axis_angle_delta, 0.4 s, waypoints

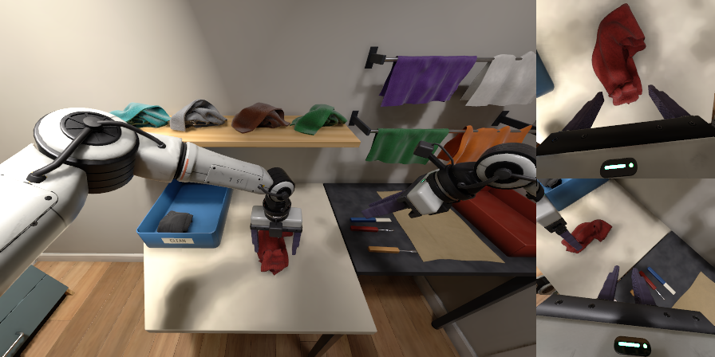R 496 -290 201, 41 33 -85, 62 -79 -1, 30. L 464 -23 62, 0 0 -100, -8 -100 0, 104. Base. Head 0 38. Camera 156 0 576, 79 0 -61, 0 -100 0

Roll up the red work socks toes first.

right position: 0.0 0.0 0.0
left position: -2.3 0.5 -1.3; rotation: 0.31 -0.17 0.93 1.6
